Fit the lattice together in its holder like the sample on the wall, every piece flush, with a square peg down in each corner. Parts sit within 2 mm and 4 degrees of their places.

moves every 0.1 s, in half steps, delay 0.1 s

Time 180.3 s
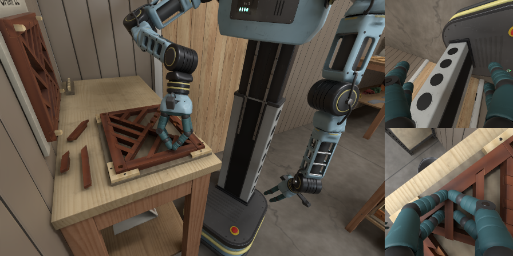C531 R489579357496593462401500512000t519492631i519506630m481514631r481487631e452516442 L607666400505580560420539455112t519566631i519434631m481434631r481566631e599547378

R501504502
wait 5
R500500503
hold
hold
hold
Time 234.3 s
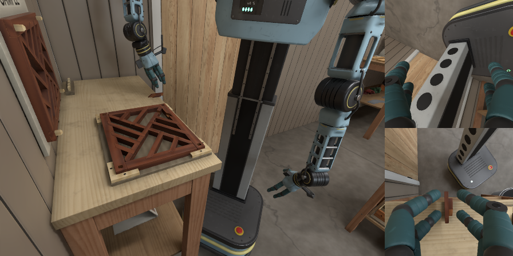C531 R462571462535592515548496412023t519480631i519519631m481520631r481480631e445446471 L611666407493580560431539439112t519566631i519434631m481434631r481566631e608547385

hold
hold
B497501493
B493502481
B488504468
B483506455
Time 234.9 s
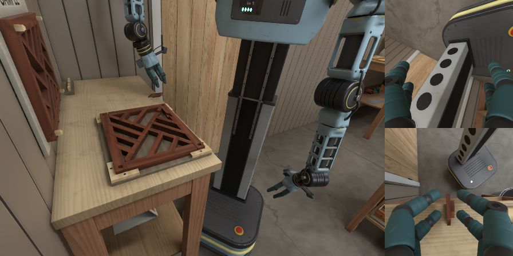C531 R464571467536592514545496411023t519480631i519519631m481520631r481480631e449446479 L611666407495580560429539442112t519566631i519434631m481434631r481566631e607547385

B478509444
B475510435
B472511429
B471511424
B471512422
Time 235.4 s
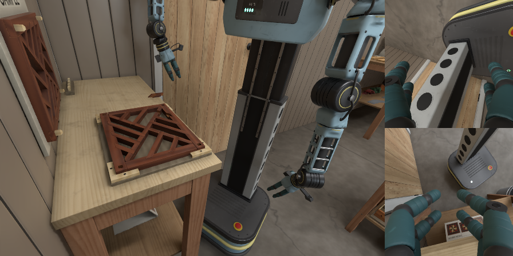C531 R481571493538592507527496404023t519480631i519519631m481520631r481480631e466446506 L613666406507580560419539457112t519566631i519434631m481434631r481566631e605547384

B471512423
B472511427
B474510433
B478509441
B481507451
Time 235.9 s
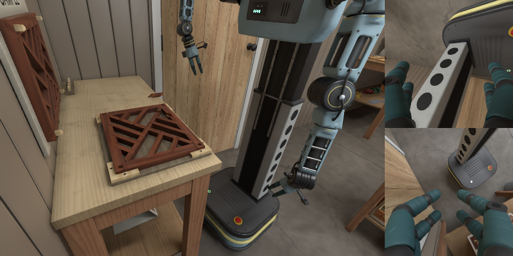C531 R511571523538592496500496400023t519480631i519519631m481520631r481480631e500446539 L615666403522580556410539480112t519566631i519434631m481434631r481566631e602547385

B486505463
B491503476
hold
hold
hold
